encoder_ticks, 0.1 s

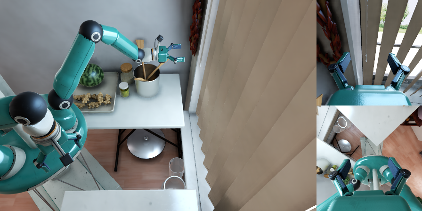R joints -44 41 44 -15 109 41, 436 48 372, 0 0 -100, 0 -100 0, 96. L joints 80 16 107 -37 -56 18, 279 794 250, 64 77 0, 77 -64 0, 96. Torso joints 535. Camera 848 27 990, -44 45 -78, 72 70 0
1543,2510,2550,1877,3288,2516,96,2953,2225,3268,1629,1407,2257,96,535

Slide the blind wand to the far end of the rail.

done
